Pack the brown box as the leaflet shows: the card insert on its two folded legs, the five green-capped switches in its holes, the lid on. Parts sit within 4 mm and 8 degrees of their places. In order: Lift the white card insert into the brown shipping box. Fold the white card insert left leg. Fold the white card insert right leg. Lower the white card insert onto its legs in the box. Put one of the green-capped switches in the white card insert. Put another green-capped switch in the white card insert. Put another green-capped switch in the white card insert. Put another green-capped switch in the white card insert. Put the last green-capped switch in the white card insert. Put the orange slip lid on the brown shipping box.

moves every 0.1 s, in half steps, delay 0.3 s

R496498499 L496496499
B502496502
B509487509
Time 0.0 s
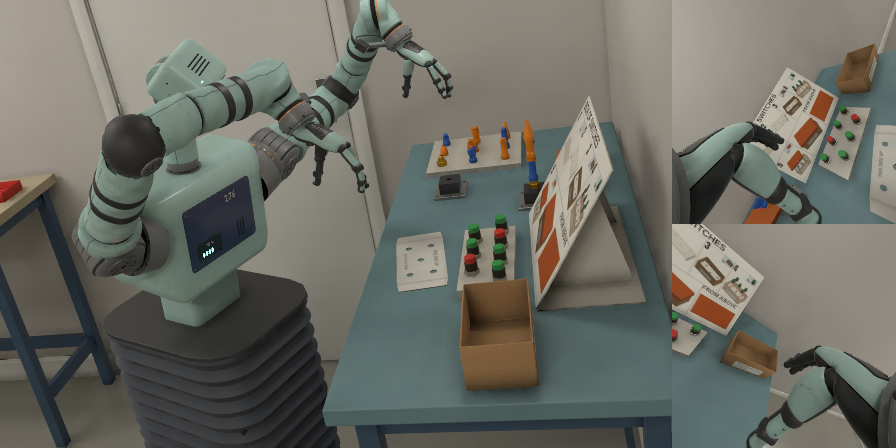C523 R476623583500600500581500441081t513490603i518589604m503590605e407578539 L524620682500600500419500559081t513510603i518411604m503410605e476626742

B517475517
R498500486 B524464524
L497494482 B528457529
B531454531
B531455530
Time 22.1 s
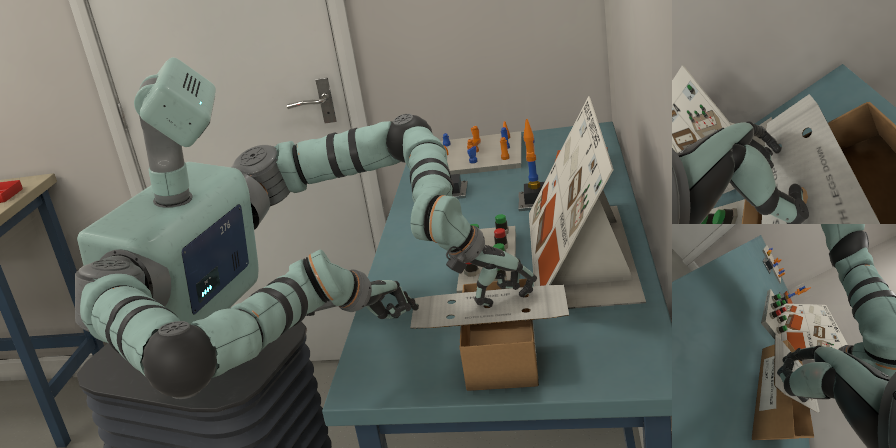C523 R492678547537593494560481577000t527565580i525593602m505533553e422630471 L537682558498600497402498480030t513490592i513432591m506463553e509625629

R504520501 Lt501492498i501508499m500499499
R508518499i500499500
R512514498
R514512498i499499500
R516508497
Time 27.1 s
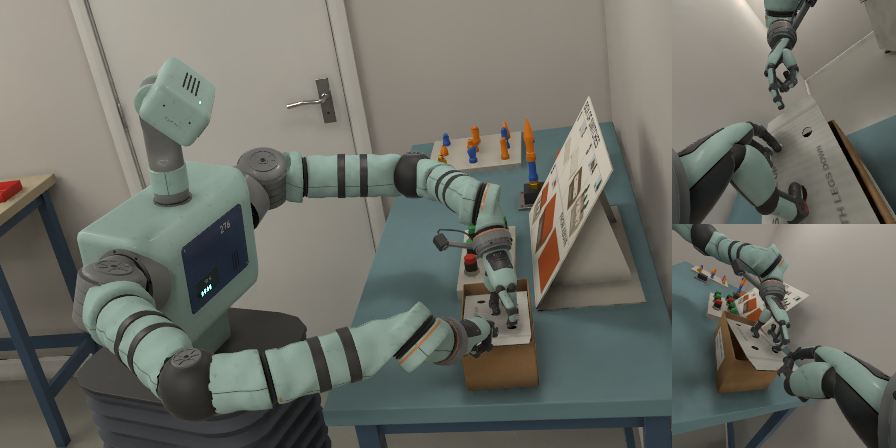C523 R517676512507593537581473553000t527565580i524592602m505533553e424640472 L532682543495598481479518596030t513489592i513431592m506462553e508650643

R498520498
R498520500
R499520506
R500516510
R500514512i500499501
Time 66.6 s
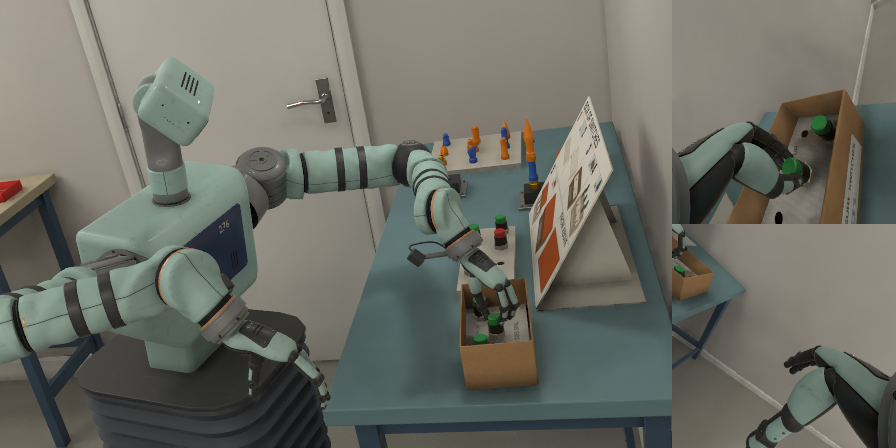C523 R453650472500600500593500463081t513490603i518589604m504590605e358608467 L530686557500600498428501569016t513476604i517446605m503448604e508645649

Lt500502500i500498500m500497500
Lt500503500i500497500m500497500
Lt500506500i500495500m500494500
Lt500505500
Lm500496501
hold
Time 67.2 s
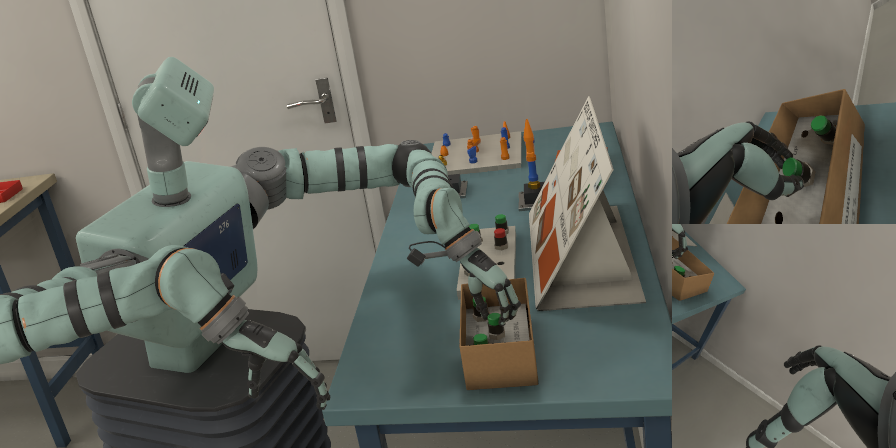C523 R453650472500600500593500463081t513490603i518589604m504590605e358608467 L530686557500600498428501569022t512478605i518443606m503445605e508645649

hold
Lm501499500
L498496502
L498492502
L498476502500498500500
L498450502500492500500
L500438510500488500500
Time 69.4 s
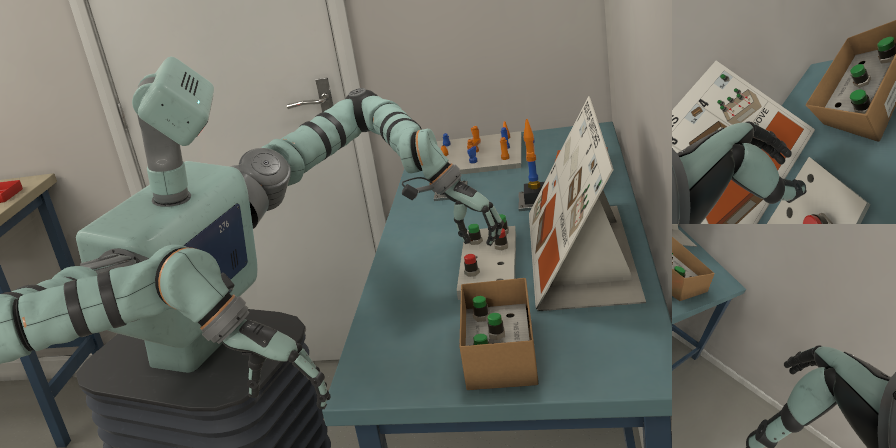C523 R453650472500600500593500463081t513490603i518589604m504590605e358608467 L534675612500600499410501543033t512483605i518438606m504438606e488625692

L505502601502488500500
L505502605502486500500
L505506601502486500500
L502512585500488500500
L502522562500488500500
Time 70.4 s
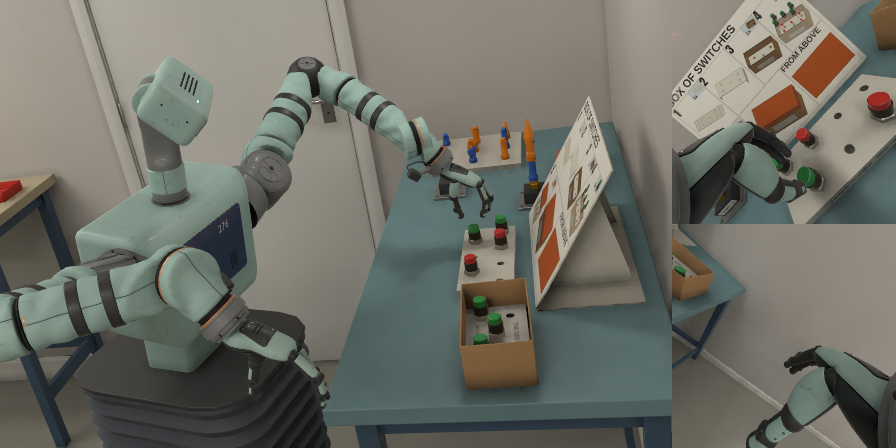C523 R453650472500600500593500463081t513490603i518589604m504590605e358608467 L537683656500600500402500521033t512483605i518438606m504438606e462604703

hold
hold
hold
L498498498
hold
L496496501
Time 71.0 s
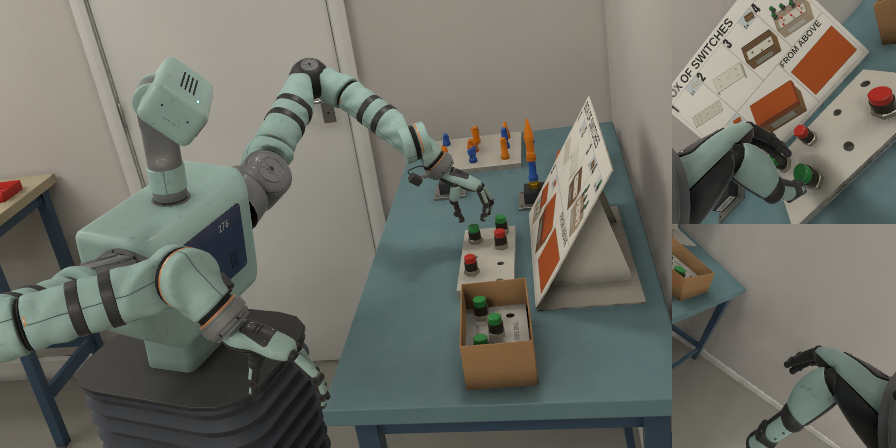C523 R453650472500600500593500463081t513490603i518589604m504590605e358608467 L536684657500600500402500520033t512483605i518438606m504438606e463605703

hold
hold
hold
L498514500t500498500i500502500m500502500
L498528500t500494500i500506500m500506500
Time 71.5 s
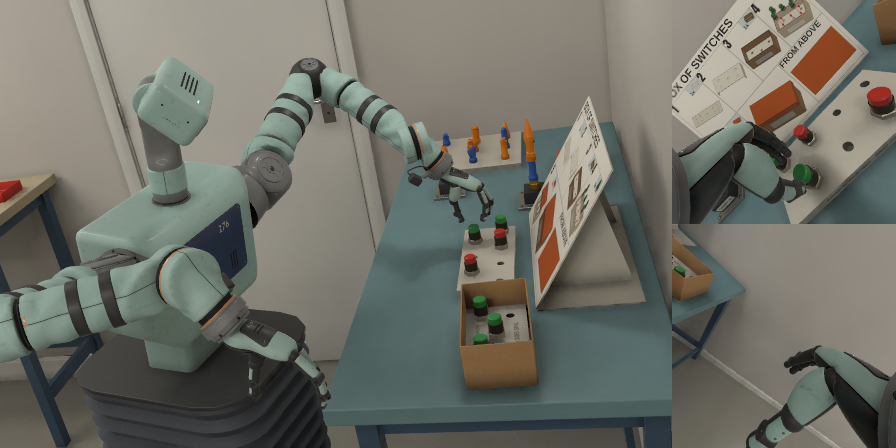C523 R453650472500600500593500463081t513490603i518589604m504590605e358608467 L536684656500600500402500520033t512483605i518438606m504438606e463605703

L498524502
L498514502t500494500i500506500m500506500
L498506500t500495500i500506500m500506500
Lt500498500i500506500m500506500
Lt500500499i500501499m500506499
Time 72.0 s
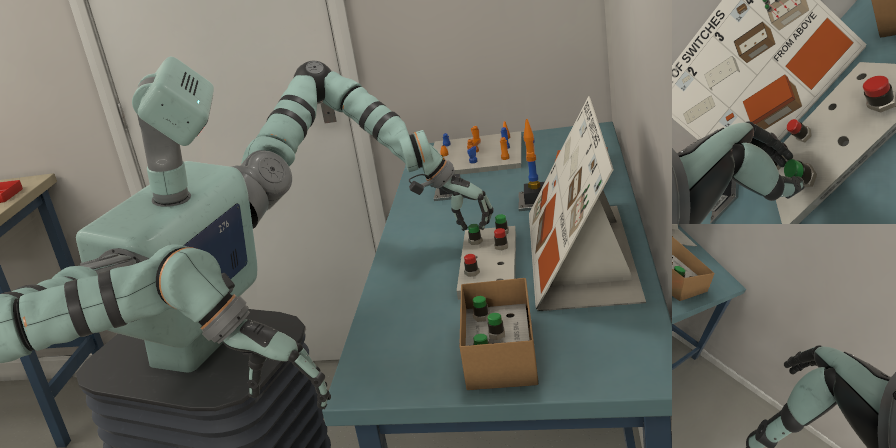C523 R453650472500600500593500463081t513490603i518589604m504590605e358608467 L536689657500600500402500520022t512478605i518444606m504444606e465607703

Lt501494499i500504499m500501499
Lt501489497i500506498m500501498
L498496500t501488497
L498484500i499507498m500503499
L498468500500502500500t501492498i499506498m500503499
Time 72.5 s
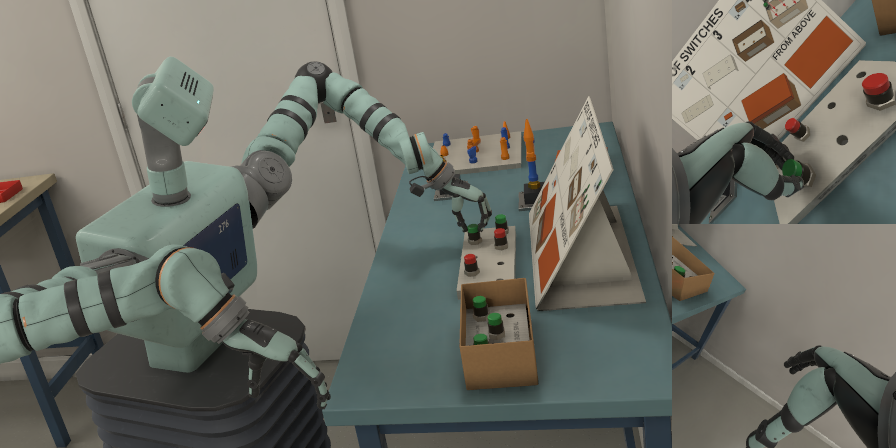C523 R453650472500600500593500463081t513490603i518589604m504590605e358608467 L536690656500600500402500520018t512478605i518447606m504448606e465608703

L498436500500514500500t501493499e474482502
L497410496500526500500
L497412480500532500500
L500430462500534500500t502490498
L501456435498534500500i500506498
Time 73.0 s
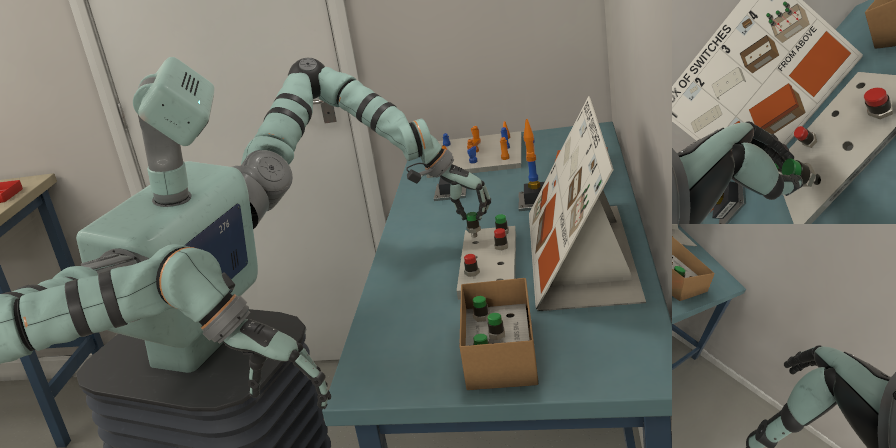C523 R453650472499600500593501463081t513490603i518589604m504590605e358609467 L536680656500600500404500527017t512477605i518447606m504448605e462605703

L503478412498532500500t502490497
L503490400500532500500i500507498
L501496396500534500500
L499496397500534500500
L499496397498532500500
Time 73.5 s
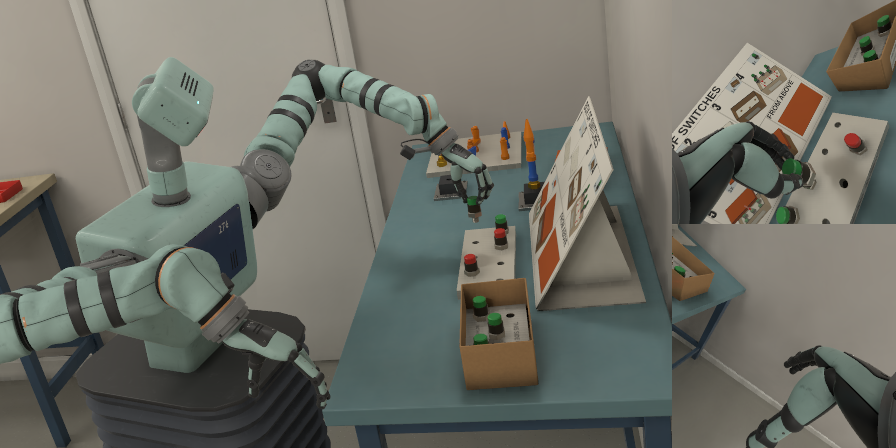C523 R453650472500600500593500463081t513490603i518589604m504590605e358609467 L537667640500600500417500555017t513476605i518447605m504448605e464606703

L500496394498532498500
L501496396500532498500e573546441
L501496396500532500500
L501496396498534500500
L501498396498534498500
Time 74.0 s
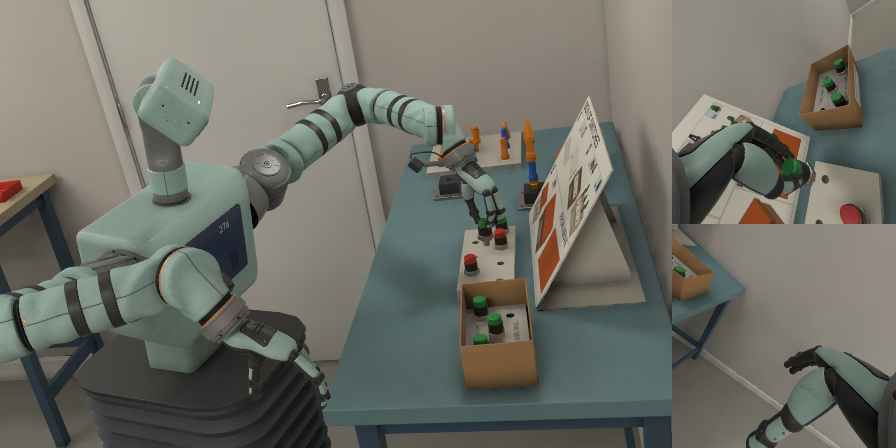C523 R453650472500600500593500463081t513490603i518589604m504590605e358609467 L538668611500600500438500579016t513476604i518447606m504448605e485622694

L501498396498532498500
L501496396498532498500
L500496405500530498500
L498496441500518498500
hold
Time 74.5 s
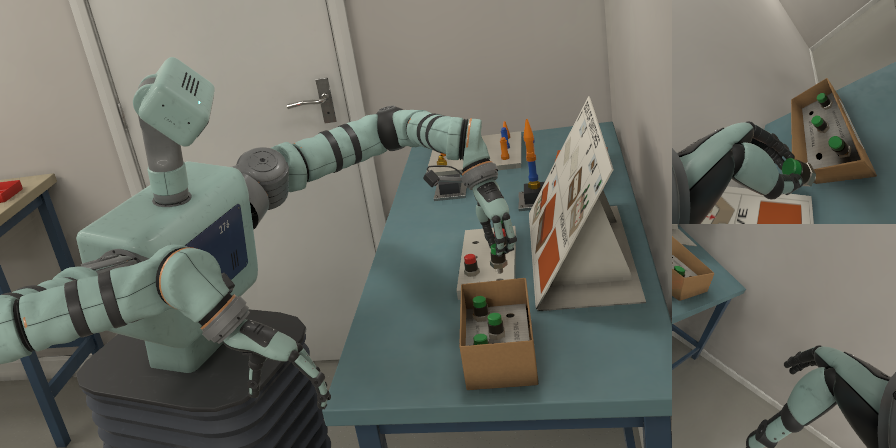C523 R453650472500600500593500463081t513490603i518589604m504590605e358609467 L539668581499600500466500594016t513476604i518447606m504448605e502632673

hold
hold
hold
hold
L500498500
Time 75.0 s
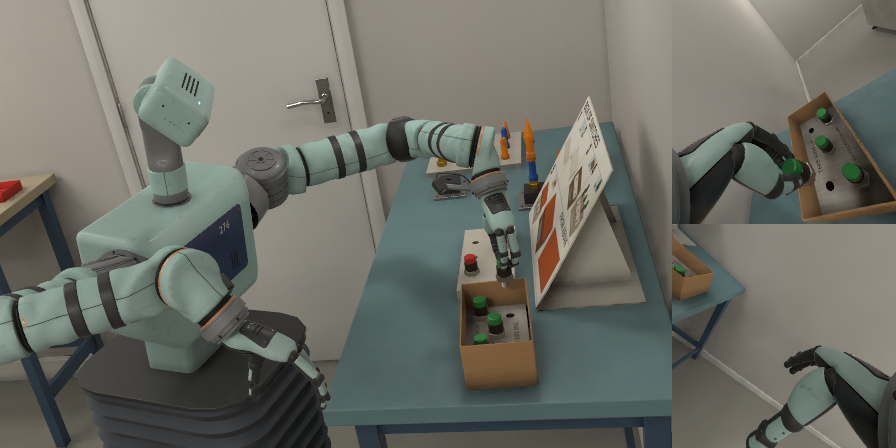C523 R453650472500600500593500463081t513490603i518589604m504590605e358609467 L539667571500600500477500597016t513476604i518447606m504448605e507635660

L500498502
hold
hold
L498496502
hold
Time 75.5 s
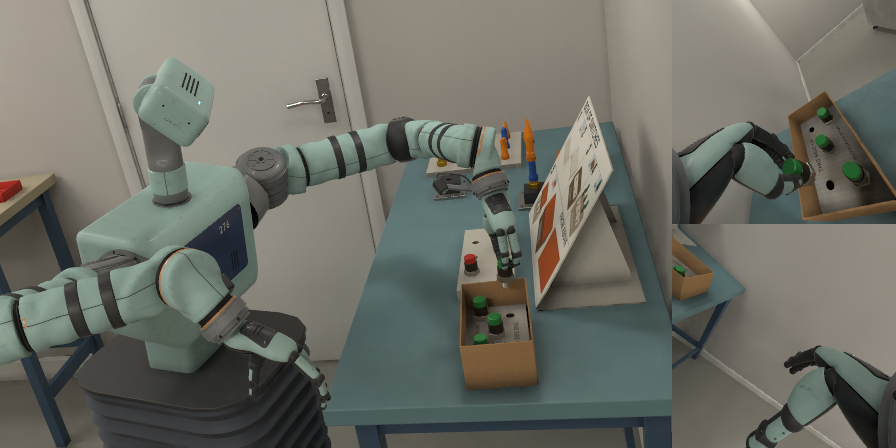C523 R453650472500600500593500463081t513490603i518589604m504590605e358609467 L539668571500600500477500597016t513476604i518447606m504448605e507635660

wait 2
L496524503498500498500
L496550503497500496500
L498550502497500496500
L498538502
L498524502
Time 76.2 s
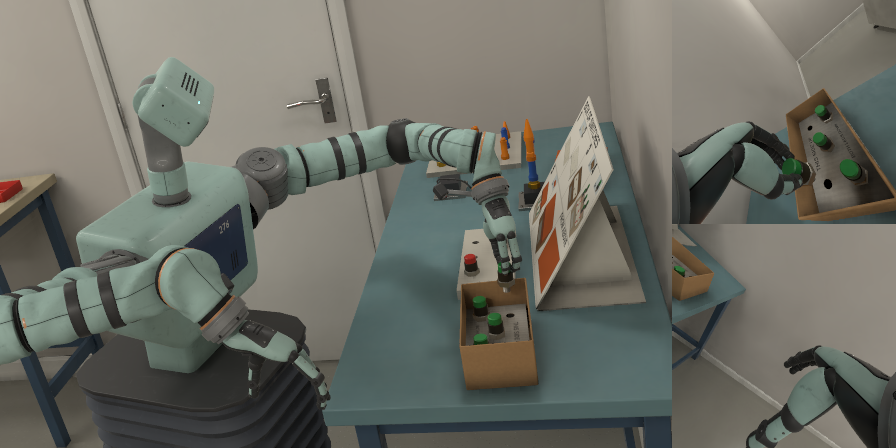C523 R453650472500600500593500463081t513490603i518589604m504590605e358609467 L539672571501600499477501597016t513476604i518447606m504448605e507636661

L498512500
L496502501
hold
hold
hold
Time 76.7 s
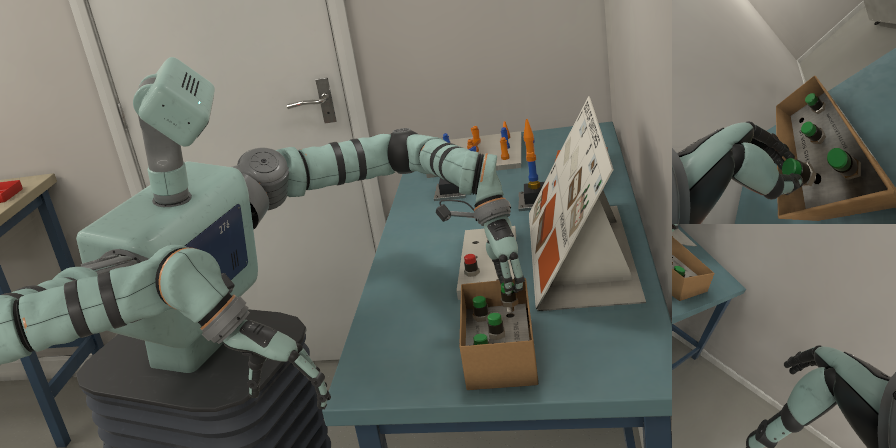C523 R453650472500600500593500463081t513490603i518589604m504590605e358609467 L539680571502600499477502597016t513476604i518447606m504448605e506642662

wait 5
L496502501
L496508501
L498514502
L498516502
L498516502
L498512502
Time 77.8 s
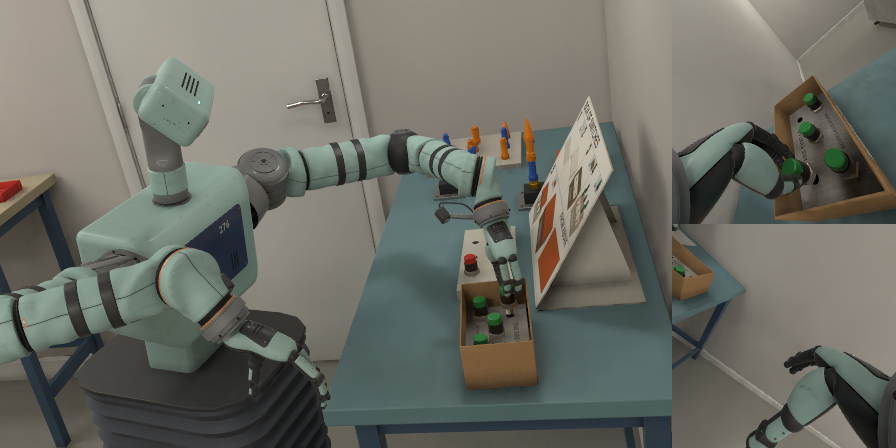C523 R453650472500600500593500463081t513490603i518589604m504590605e358609467 L539681571502600499477502597016t513476604i518447606m504448605e506643662

L498506502
hold
hold
hold
hold
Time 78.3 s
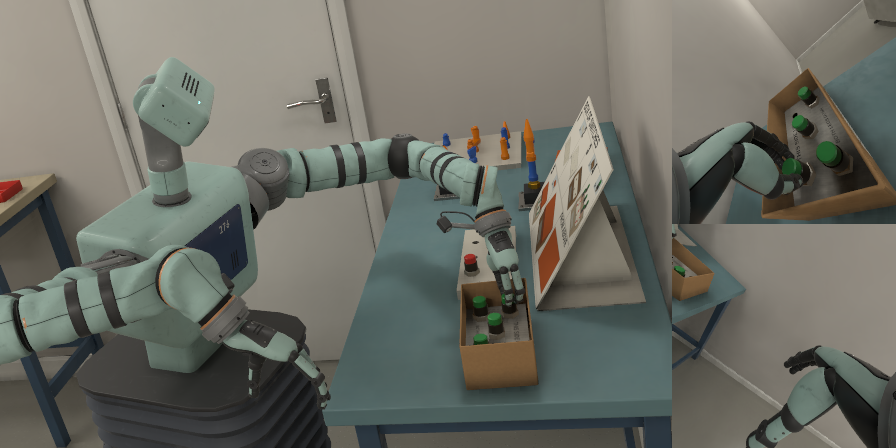C523 R453650472500600500593500463081t513490603i518589604m504590605e358609467 L539686571502600499477502597016t513476604i518447606m504448605e506645662

Lt500493498i499506498
Lt500497500i499502500m500501500
Lt500501500i500499500m500499500
hold
Lt500501500i501498500m500498500
Lt500502500i500498500m500497500
Lt500505500i500494500m500494500
